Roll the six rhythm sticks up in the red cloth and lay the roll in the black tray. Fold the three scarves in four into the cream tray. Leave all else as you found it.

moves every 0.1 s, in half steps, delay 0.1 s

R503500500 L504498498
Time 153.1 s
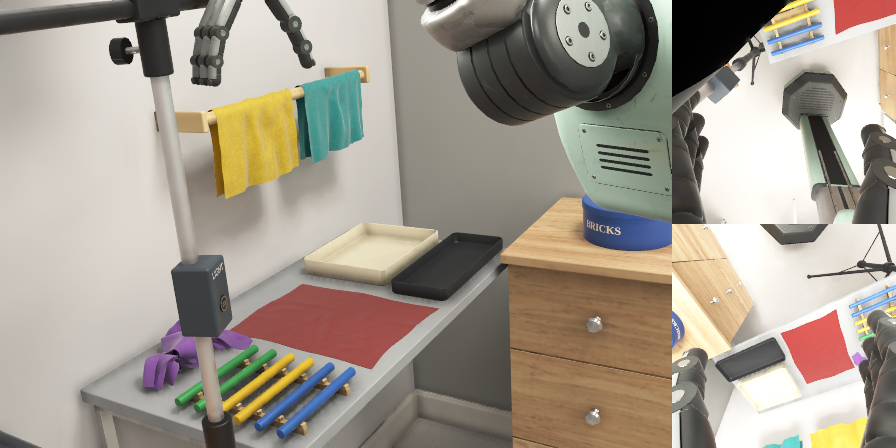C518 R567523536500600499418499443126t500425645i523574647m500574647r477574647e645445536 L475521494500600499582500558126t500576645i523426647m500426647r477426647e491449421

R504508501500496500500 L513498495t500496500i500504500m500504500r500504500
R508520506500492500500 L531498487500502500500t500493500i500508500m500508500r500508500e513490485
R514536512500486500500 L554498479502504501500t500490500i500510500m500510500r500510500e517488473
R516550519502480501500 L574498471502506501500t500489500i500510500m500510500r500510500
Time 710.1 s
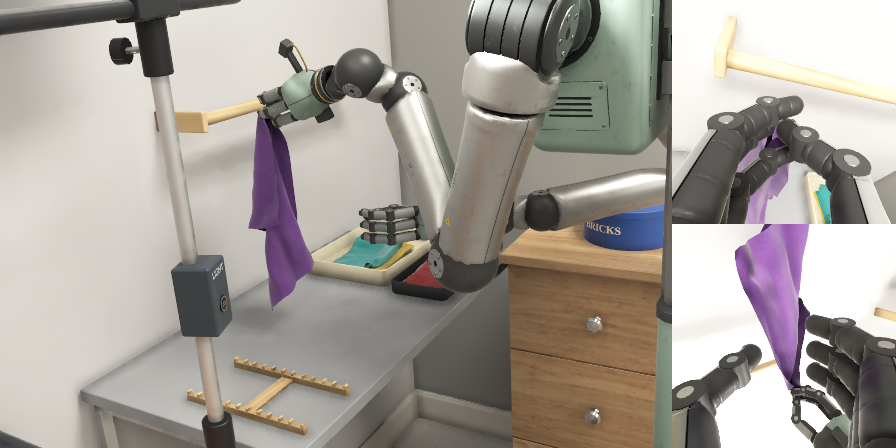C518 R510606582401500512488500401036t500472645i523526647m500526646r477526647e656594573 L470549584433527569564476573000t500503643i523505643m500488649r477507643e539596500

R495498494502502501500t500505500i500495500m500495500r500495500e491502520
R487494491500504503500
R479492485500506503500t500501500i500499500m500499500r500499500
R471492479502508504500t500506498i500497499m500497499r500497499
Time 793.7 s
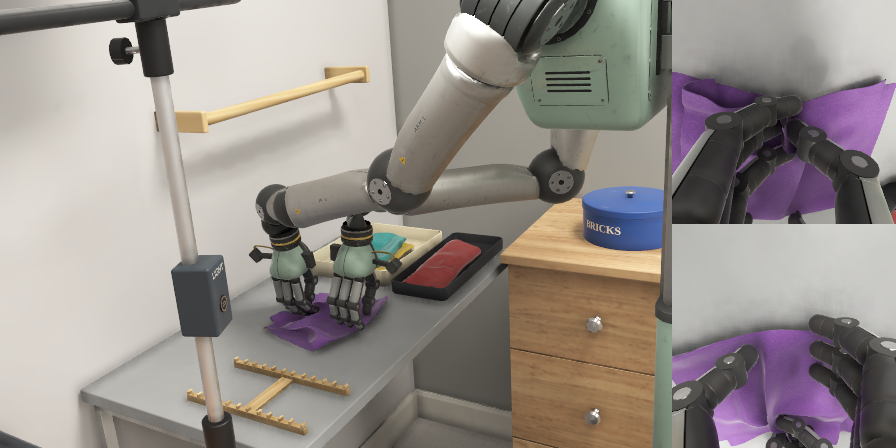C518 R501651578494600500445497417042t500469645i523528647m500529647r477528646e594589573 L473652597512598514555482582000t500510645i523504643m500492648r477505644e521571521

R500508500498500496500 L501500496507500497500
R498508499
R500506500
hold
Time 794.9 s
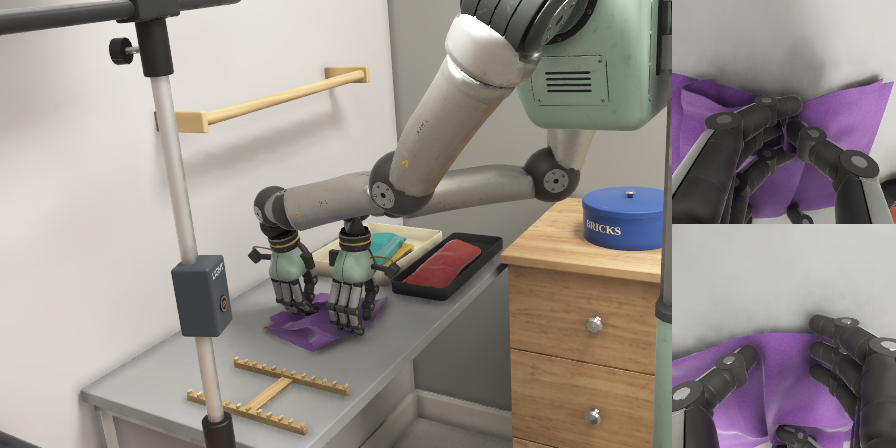C518 R500654578496600500445497417042t500469645i523528647m500529647r477528646e592589573 L473652597513598517555479581000t500510644i523504643m500492648r477506644e521572521

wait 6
Rt500501501
R503506500498500499500
hold
R501506498500500500500t500500501
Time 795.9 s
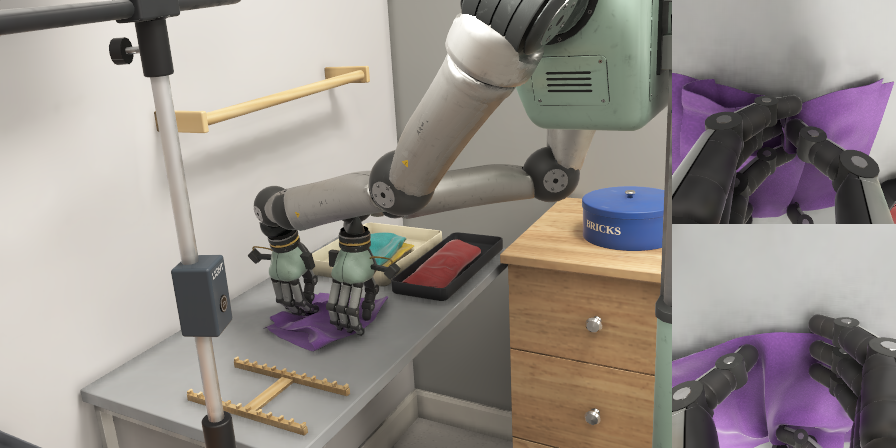C518 R500654578497600500444498417042t500470645i523528647m500529647r477528646e591588574 L473652597513598517555479581000t500510644i523504643m500492648r477506644e521571521

R501506498501500498500
hold
R501506498498498499500
R503504500498498499500
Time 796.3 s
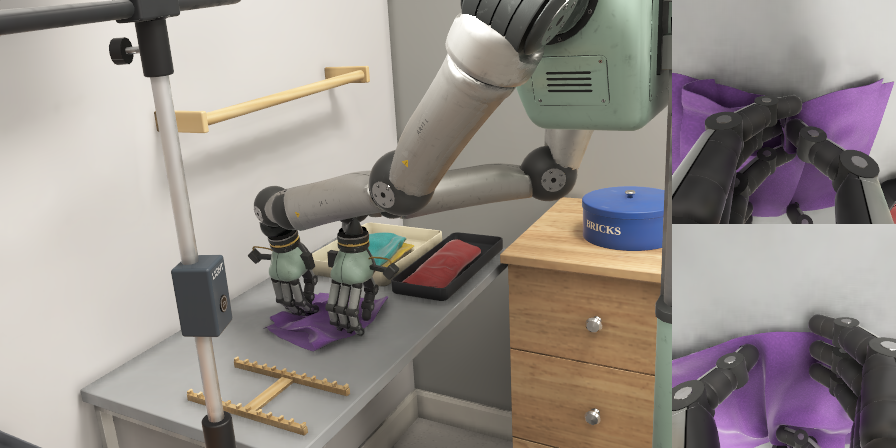C518 R500654578498600501444500417041t500470645i523528647m500529647r477528646e590588574 L473652597513598517555479581000t500510645i523504643m500492648r477506644e521571521

hold
R503506500
Rt500499500
hold
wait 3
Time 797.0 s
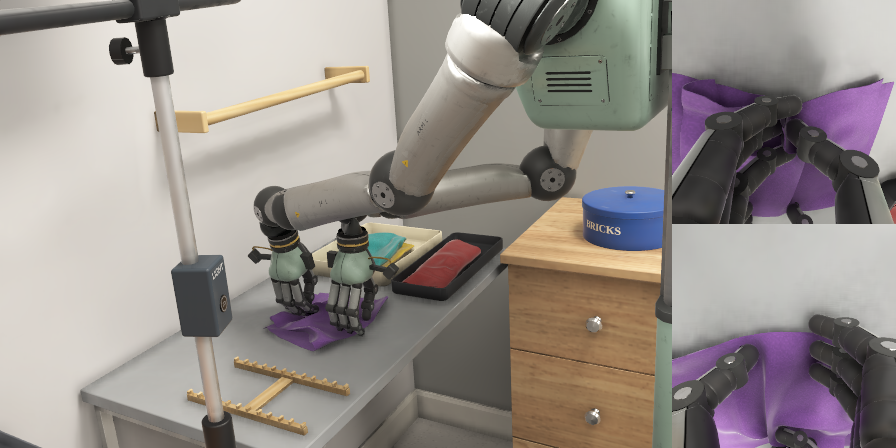C518 R500654578499600501445500416041t500470645i523528647m500529647r477528646e590588574 L473652597513598517555479581000t500510645i523504643m500492648r477506644e521571521

R501506498501500498500
hold
R503506500501502498500
R503506500501502498500t500499500i500501500
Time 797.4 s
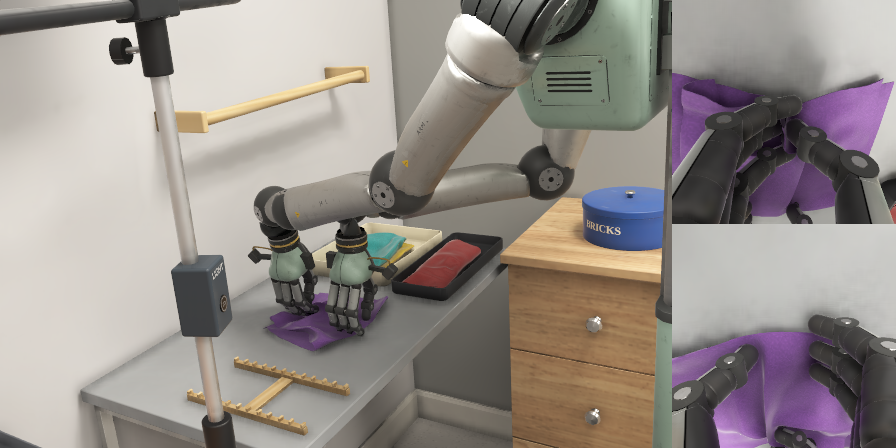C518 R500654578500600502445502417041t500469645i523528646m500529646r477528646e589588574 L473652597513598517555479581000t500510645i523504643m500492648r477506644e521571521

R503506500501500498500
Ri500502500m500501501r500501500
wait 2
Ri500502501
hold
Rm500502501r500501501
hold
Rt500502500i500498500m500499501r500498500
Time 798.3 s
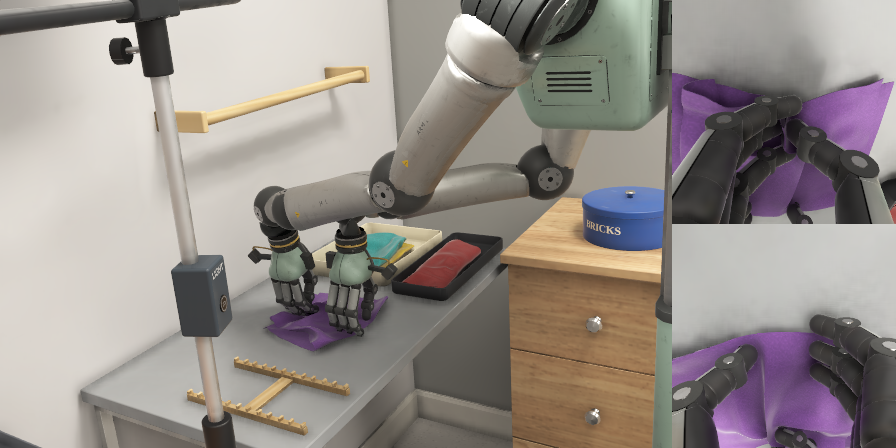C518 R500654578500600502445502417042t500469645i523529647m500529646r477529647e589588574 L473652597513598517555479581000t500510645i523504643m500492648r477506644e521571521

Rt500505500i500495500m500496500r500495500
R503506500500500500500m500495500
Rt500505500i500495500r500495500
Rt500505500i500495500m500496500r500495500
Rt500505500i500495500m500496500r500495500
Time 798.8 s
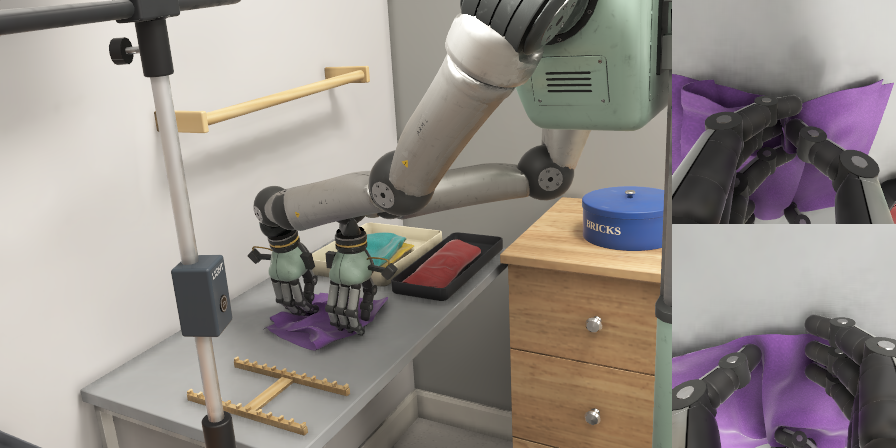C518 R500654578500600502445501417033t500473645i523524647m500524646r477524647e589588574 L473652597513598517555479581000t500510645i523504643m500492648r477506644e521571521

Rt500505500i500495500m500496500r500495500
R504508501t500505500i500495500m500496500r500495500
Rt500505500i500495500m500496500r500495500
R504506501t500505500i500495500m500496500r500495500
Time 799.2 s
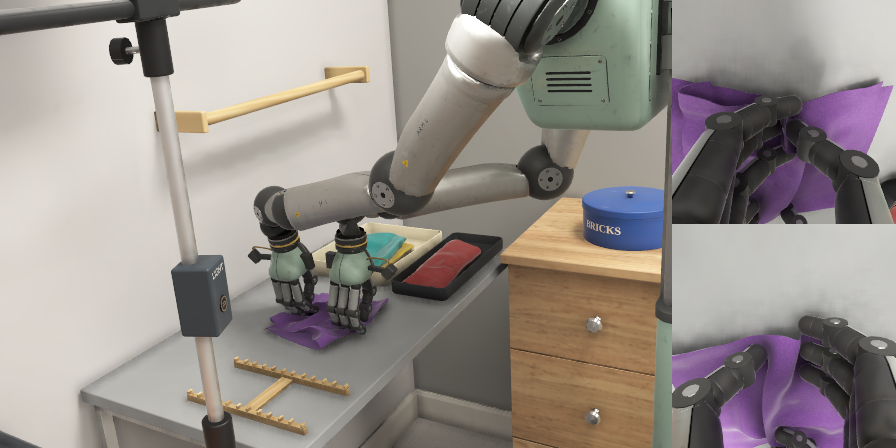C518 R500654578500600502445502417024t500478645i523519646m500520646r477518647e589588574 L473652597513598517555479581000t500510644i523504643m500492648r477506644e521571521

Rt500504500i500495500m500496500r500495500
Rt500504500i500495500m500496500r500495500
R504506498t500504500i500496500r500495500
Rt500504500i500496500m500496500r500495500
